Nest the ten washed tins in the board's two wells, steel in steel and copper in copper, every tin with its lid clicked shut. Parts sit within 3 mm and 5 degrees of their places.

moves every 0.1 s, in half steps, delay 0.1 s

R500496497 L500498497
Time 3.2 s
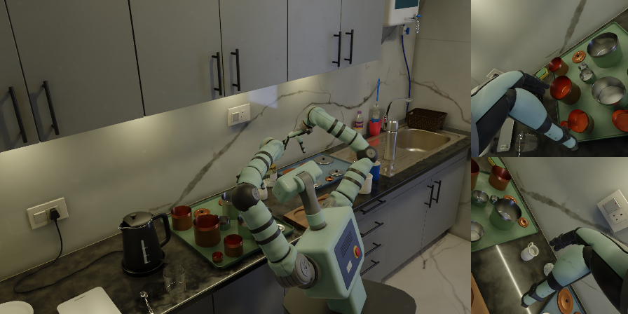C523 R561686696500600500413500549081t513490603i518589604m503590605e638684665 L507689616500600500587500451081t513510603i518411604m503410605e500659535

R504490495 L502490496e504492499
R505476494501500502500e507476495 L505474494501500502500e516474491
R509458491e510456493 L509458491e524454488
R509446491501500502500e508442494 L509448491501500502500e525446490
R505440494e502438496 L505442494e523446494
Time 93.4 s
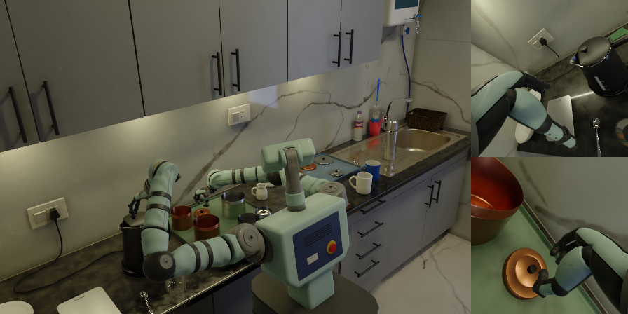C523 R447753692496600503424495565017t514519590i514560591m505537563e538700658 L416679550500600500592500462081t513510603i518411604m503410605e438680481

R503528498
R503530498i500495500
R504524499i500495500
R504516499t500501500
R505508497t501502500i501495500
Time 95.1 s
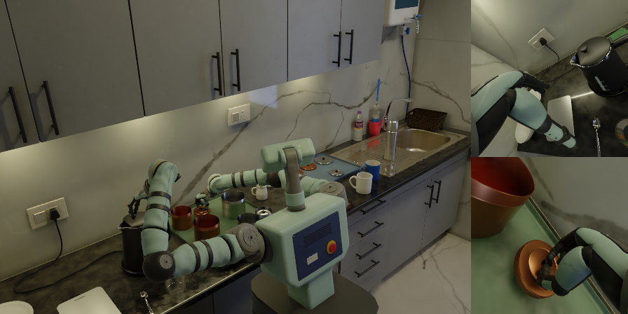C523 R447757692496600503422495563003t514527591i515548592m505537557e538702658 L415679550500600500592500462081t513510603i518411604m503410605e438680481

R519406465500480500500t503518489m501500498
R528412446500478500500
R539432426499476498500e549448524
R544450413499476498500m500500498
R547468406499476498500
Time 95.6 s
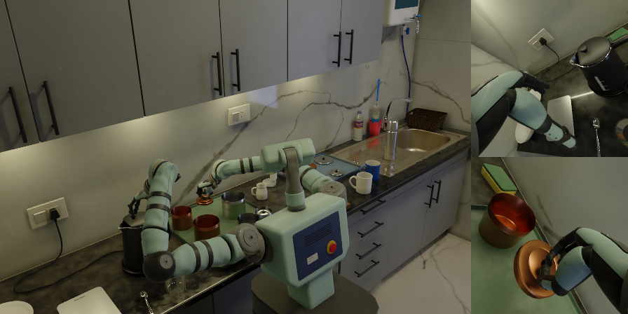C523 R453736678495600503411494546003t514527591i515548592m506537555e549688665 L416679550500600500592500462081t513510603i518411604m503410605e438680481

R547478403497476500500
R549482402497476500500
R550484401499476498500m500501499
R548484401499476498500
R548484401497476500500e517478500
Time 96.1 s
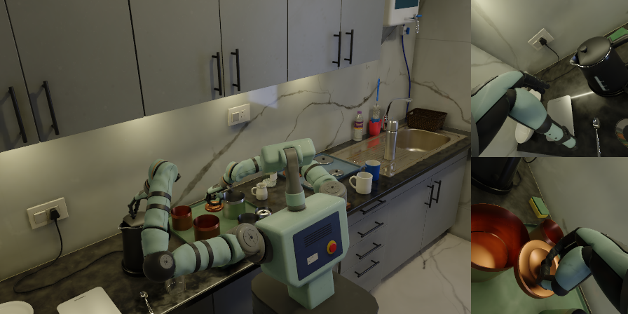C523 R466731651494600503403494525003t515527591i515548592m506537553e561681669 L415679550500600500592500462081t513510603i518411604m503410605e438680481

R548484401498476497500
R549486402498476497500
R548490401499476498500
R547498403499476498500
R543518411497476500500
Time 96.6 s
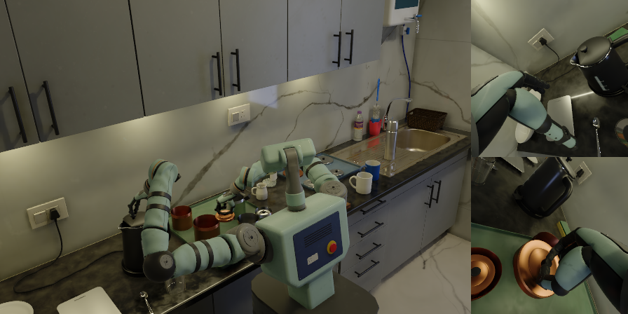C523 R479729624495600501400495503003t515527591i515548592m506538553e564675668 L416679550500600500592500462081t513510603i518411604m503410605e438679481

R536538426497478500500
R524542454499484498500
R513536481500488500500
R505520494
hold
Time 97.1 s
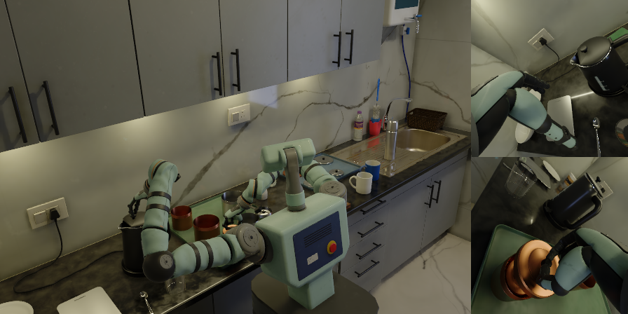C523 R485738611495600500401495487003t515527591i515548592m506538553e560680668 L415679550500600500592500462081t513510603i518411604m503410605e438679481

hold
hold
R504510499
R506522501
R504528502
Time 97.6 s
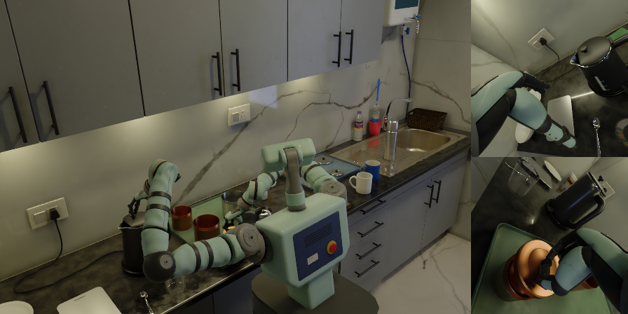C523 R485740611495600500401495487003t515527591i515548592m506538553e560682669 L415679550500600500592500462081t513510603i518411604m503410605e438679481

R503526500
R503520500
R502514499
R503512498
R504510499
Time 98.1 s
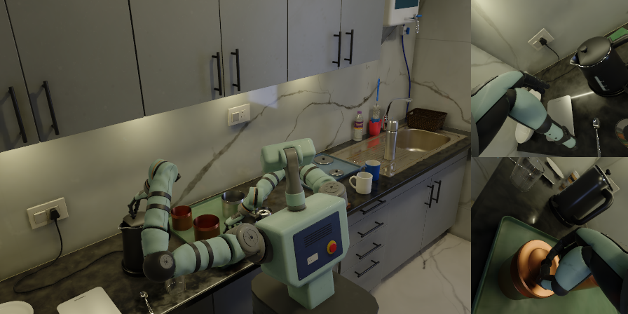C523 R485747611495600500401495487003t515527591i515548592m506538553e559688669 L415679550500600500592500462081t513510603i518411604m503410605e438679481

R503510500
R503510500
R503514500
R503518500
R504516499
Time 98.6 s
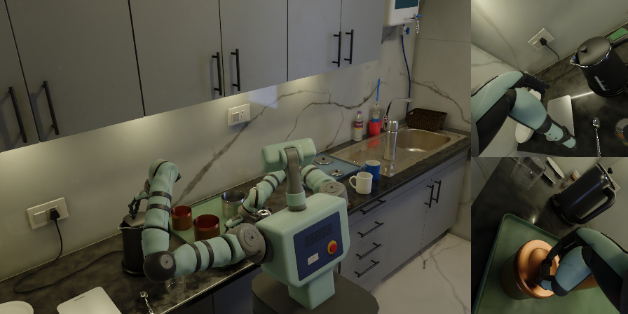C523 R485749611494600500401494487004t515527590i515548592m506538553e559690670 L416679550500600500592500462081t513510603i518411604m503410605e438679481

hold
hold
hold
R504504499
R504492499
R504476499
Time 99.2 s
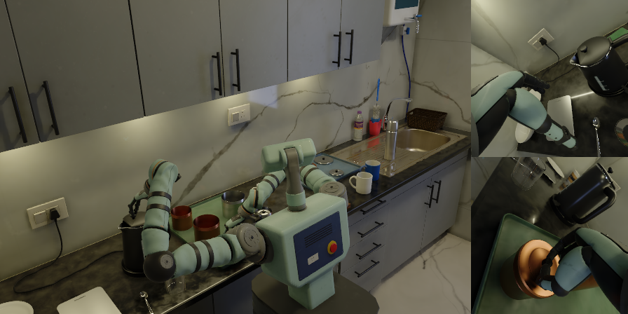C523 R485749611494600500401494487004t515527590i515548591m506538553e559690670 L416679550500600500592500462081t513510603i518411604m503410605e438679481

R503456500500504500500
R502432499500508500500
R500410500500512500500
R494402512500516500500
R485404528500518500500
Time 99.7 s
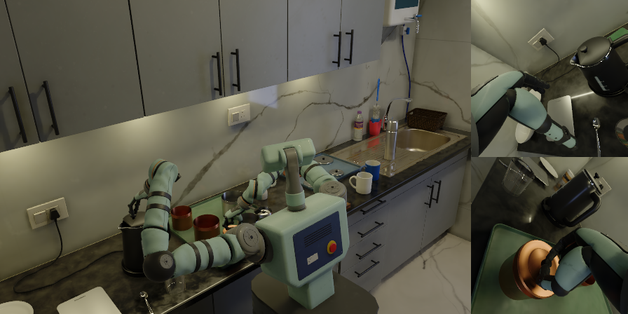C523 R485735612495600500400495493004t515526591i515548592m506538553e560679668 L416679550500600500592500462081t513510603i518411604m503410605e438679481

R474420547500518500500
R464438564500518500500
R456458577500518500500
R451476583501518502500
R449490584501518502500
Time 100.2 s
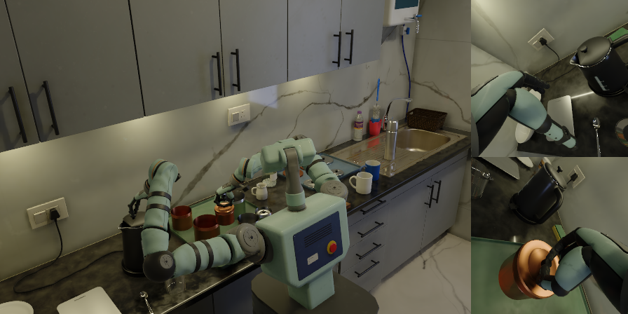C523 R476716626496600500401496510004t515526591i515548592m506538553e563668665 L416679550500600500592500462081t513510603i518411604m503410605e438679481

R450496586501518502500
R450496586501516502500
R450496586501516502500
R452496585501518502500
R450498586503518500500
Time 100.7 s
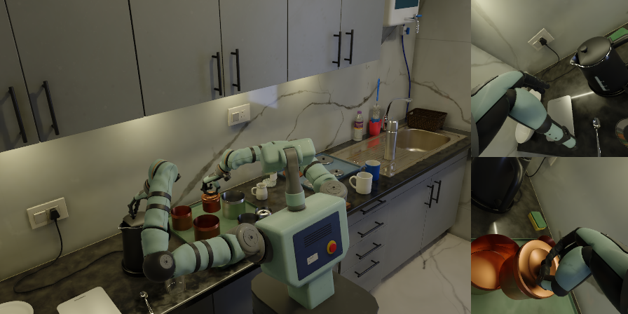C523 R461715650496600500403496526004t515526591i515548592m506538553e557673665 L415679550500600500592500462081t513510603i518411604m503410605e438679481

R450500586503518500500
R451500583502518503500e447520476
R453506579502518503500
R457512571504516502500
R473518548504512502500
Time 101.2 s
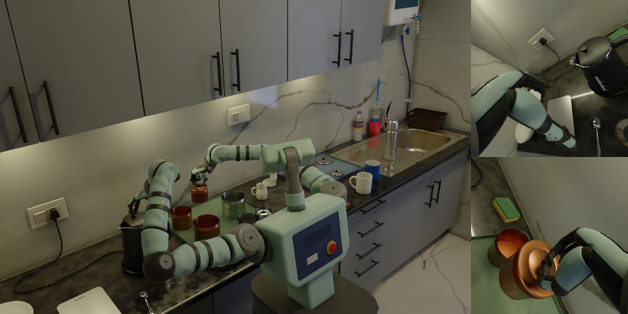C523 R448716671496600501408496540004t515526591i515548592m506538553e544679659 L415679550500600500592500462081t513510603i518411604m503410605e438680482

R487522526501508502500
R498514511501504502500
hold
hold
R503496498503500500500
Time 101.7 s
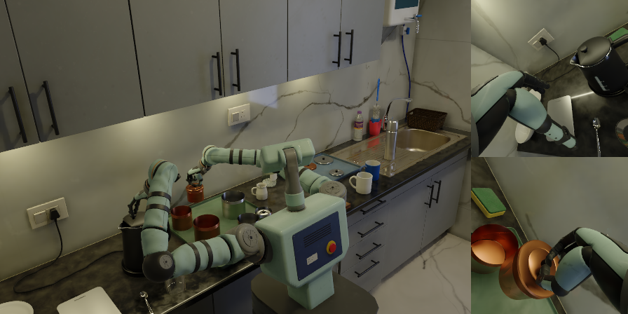C523 R442720681496600502412495547004t515526591i515548592m506538553e537683655 L415679550500600500592500462081t513510603i518411604m503410605e438680481

hold
hold
hold
B500501500
B500510500
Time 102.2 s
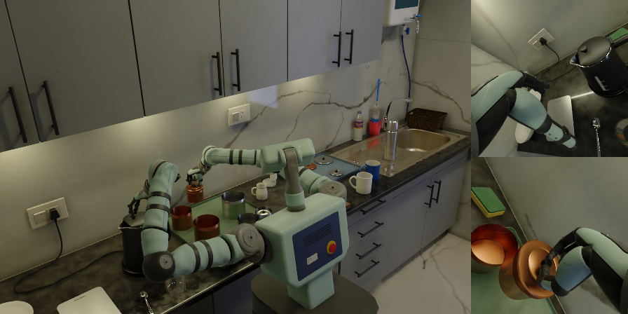C523 R441720681496600503412495547004t515526591i515548592m506538553e537683655 L415679550500600500592500462081t513510603i518411604m503410605e438680481

B500525500
B499537500
B499542500
B499539500
B499526500
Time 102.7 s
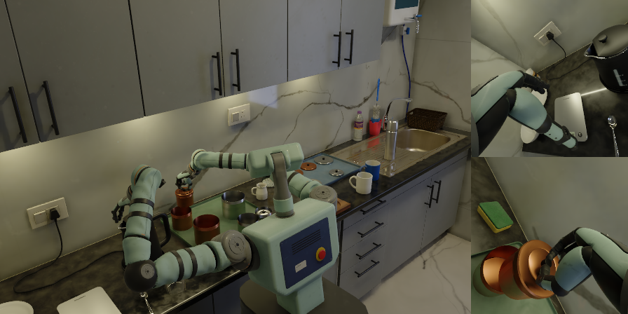C523 R428720670496600503412495547004t515526591i515548592m506538553e526683646 L402679539500600500592500462081t513510603i518411604m503410605e427680472

B500510500
hold
hold
hold
hold
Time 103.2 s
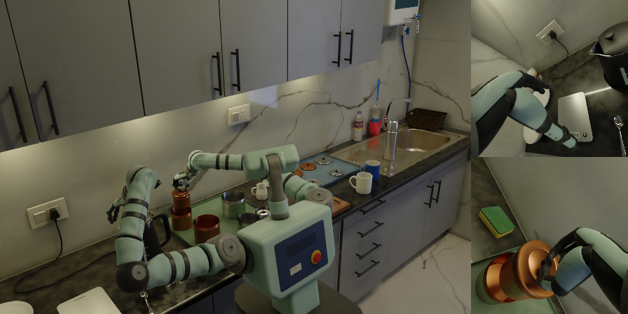C523 R427721670495600502412494547004t515526591i515548592m506538553e522683643 L401678539499600499592501462081t513510603i518411604m503410605e422679469

hold
hold
hold
R510496503498500501500
hold
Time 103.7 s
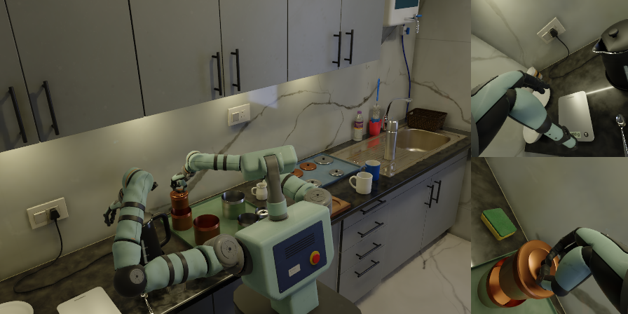C523 R425720668496600503412495547004t515526591i515548592m506538553e521683642 L399679537500600500592500462081t513510603i518411604m503410605e422680468

hold
R500502497
R501510502
R505514504
R507512503
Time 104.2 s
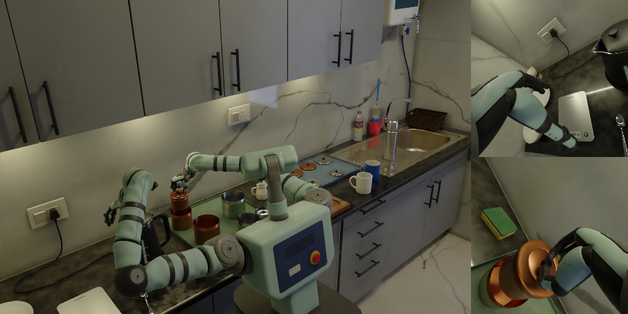C523 R424723668496600502412495547004t515526591i515548592m506538553e520684642 L399679537500600500592500462081t513510603i518411604m503410605e422680468

R506504501
hold
hold
hold
hold
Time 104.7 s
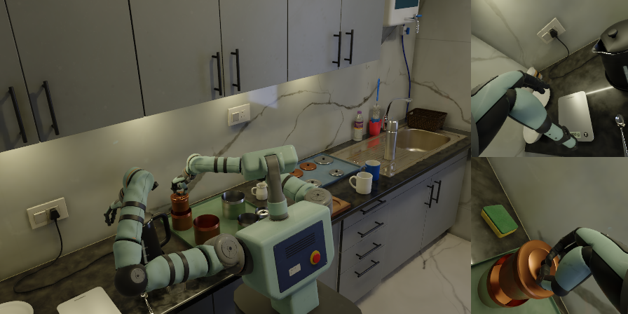C523 R425724669496600502412495547004t515526591i515548592m506538553e520686642 L399679537500600500592500462081t513510603i518411604m503410605e422680468

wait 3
R503502498
R503514498502500499500
R504530499
R504544499
R504550499
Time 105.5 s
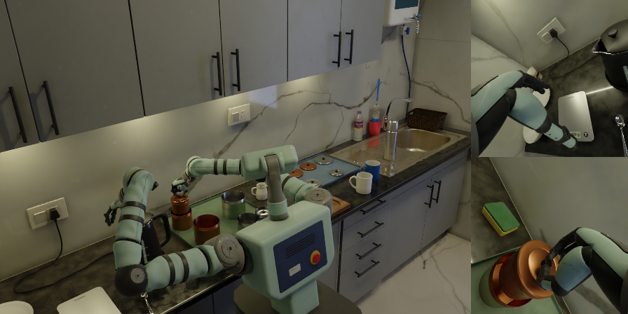C523 R425729669496600503412495547004t515526591i515548592m506538553e520688643 L399679537500600500592500462081t513510603i518411604m503410605e422680468

R504552499
R506546498501500502500
R505540497
R503530498
R504524499
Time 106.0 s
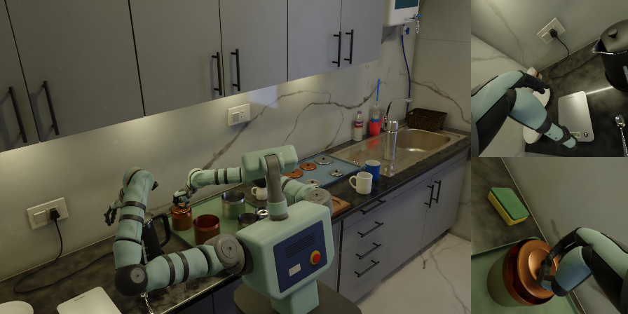C523 R425743669496600504412494547004t515526591i515548592m506538553e521695644 L399679537500600500592500462081t513510603i518411604m503410605e422680468

R504514499
R504508499
hold
hold
hold
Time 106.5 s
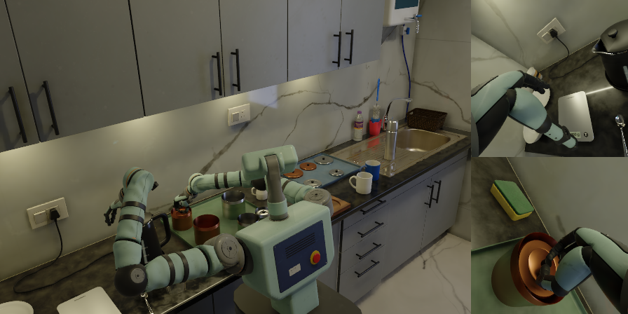C523 R425748669496600504412494547004t515526591i515548592m506538553e520698644 L399679537500600500592500462081t513510603i518411604m503410605e422680468

Rt502515492i503487491
Rt501505498i501495498
Rt500499500i500501500
Rt500498500
R503494498t500498500i500502500
R503492498t500497500i500502500
R504488499t500494500i499507499m500500501
R504482499t499493500i498511499m500499505
R503474498t500496499i499509499
R503468498m500500505e497482495
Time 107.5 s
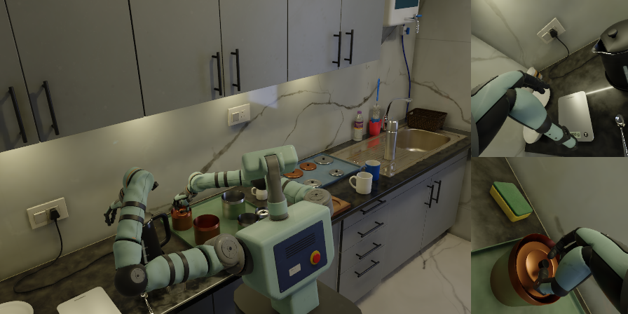C523 R425746669496600504412494547014t514520591i514555592m506537554e521697644 L399679537500600500592500462081t513510603i518411604m503410605e422680468

R504466499t500501500m500500505
R504468499m500500505
R503478498
hold
hold
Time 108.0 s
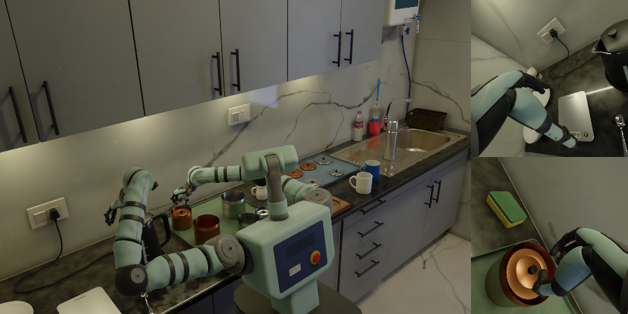C523 R425739669496600504412494547017t514519591i514560591m506537562e521692644 L399679537500600500592500462081t513510603i518411604m503410605e422680468

hold
R506484501
R511470505500502500500
R524456517500506500500
R535446529498510501500
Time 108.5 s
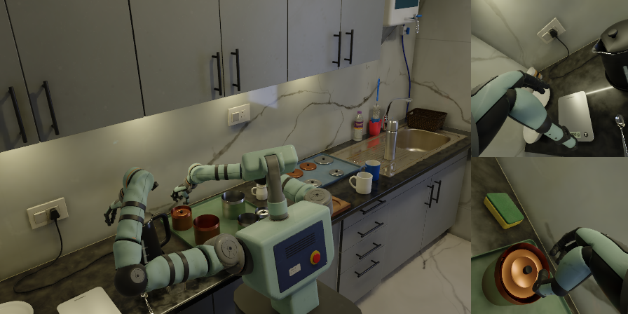C523 R426735670496600504413495548017t514519591i514560591m506537562e521691644 L399679537500600500592500462081t513510603i518411604m503410605e422680468

R545448539498510501500
R549458542498510501500
R540470533497508500500
R529482524499506498500
R515490511
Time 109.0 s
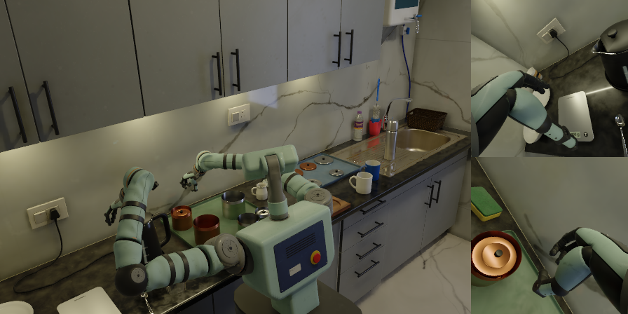C523 R436724680496600502417495556017t514519591i514560591m506537562e530685649 L399679537500600500592500462081t513510603i518411604m503410605e422680468

R507494503
hold
hold
hold
B500497500
B500491500
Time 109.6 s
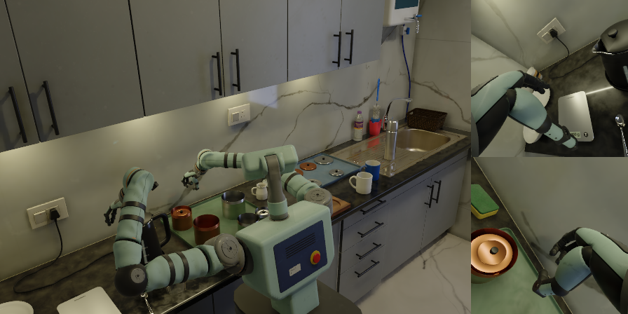C523 R437724681496600503418495556017t514519591i514560591m506537562e531685650 L399679537500600500592500462081t513510603i518411604m503410605e422680468

B500483500
B500476500
B500470501
B500464501
B500458500
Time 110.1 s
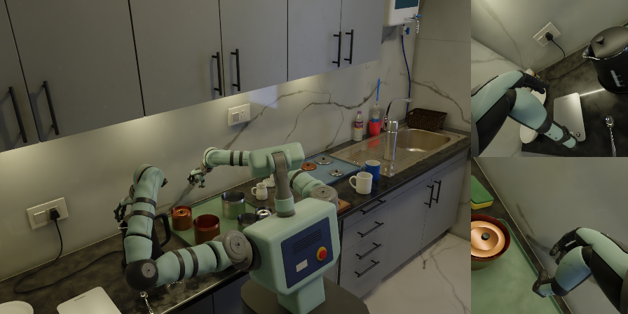C523 R445724687496600503418495556017t514519591i514560591m506537562e539685657 L407679543500600500592500462081t513510603i518411604m503410605e430679475

B501453500
B501447500
B500443500
B500439501
B500436501
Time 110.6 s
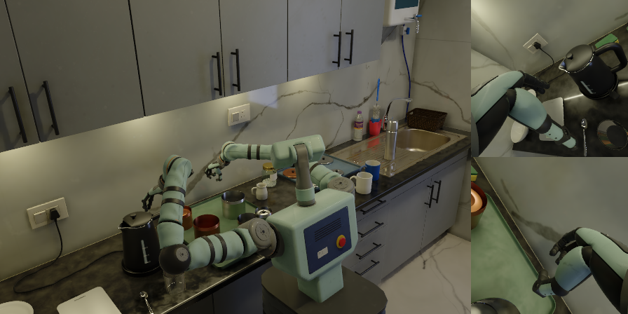C523 R466724704496600503418495556017t514519591i514560591m506537562e561685673 L428679560500600500593500462081t513510603i518411604m503410605e452679492

B500434500
B501431500
B501430501
R503498500 B500429501
B500429500
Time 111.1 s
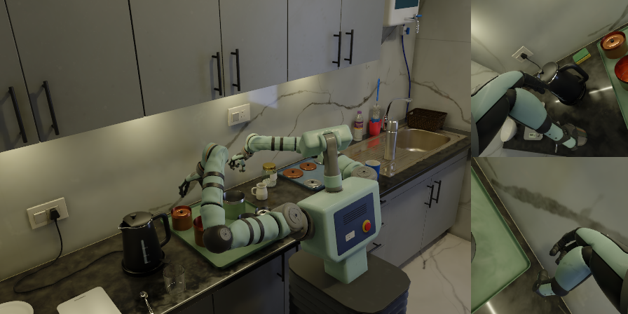C523 R495724727496600503417495556017t514519591i514560591m506537562e589685696 L458679583500600500593500462081t513510603i518411604m503410605e481680514

B501430500
B501432500
B500434501
B500437501
B500440500
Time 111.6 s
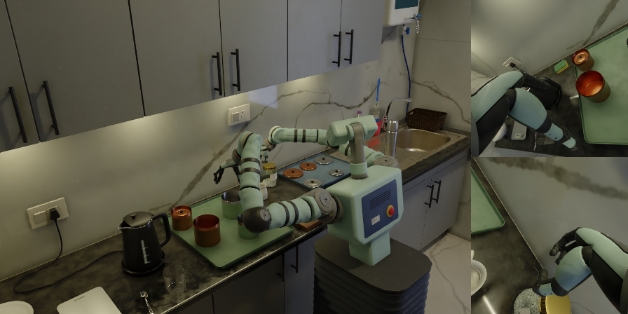C523 R526724751496600503417495556017t514519591i514560591m506537562e619685720 L489679607500600500593500462081t513510603i518411604m503410605e512680538

B500444500
B500449500
B501454500
B501459501
B500465501
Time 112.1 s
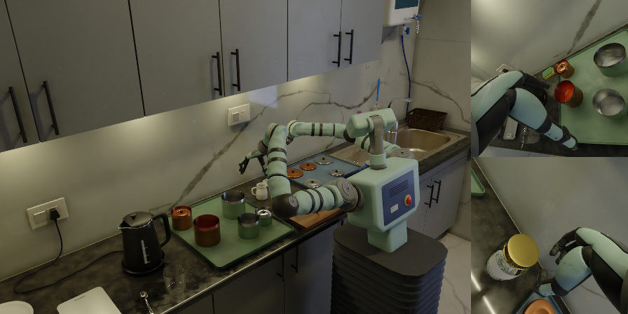C523 R550724769496600502417495556017t514519591i514560591m506537562e643685739 L513679625500600500593500462081t513510603i518411604m503410605e535680556

B500472500
B500478500
B500485500
B500492500
hold
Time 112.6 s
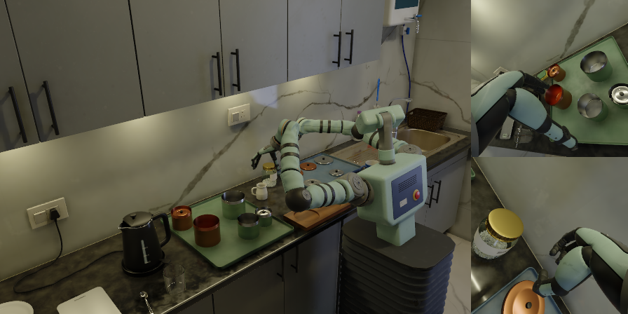C523 R560724778496600502417495556017t514519591i514560591m506537562e654685748 L524679634500600500593500463081t513510603i518411604m503410605e547680565

hold
hold
hold
hold
R518502512
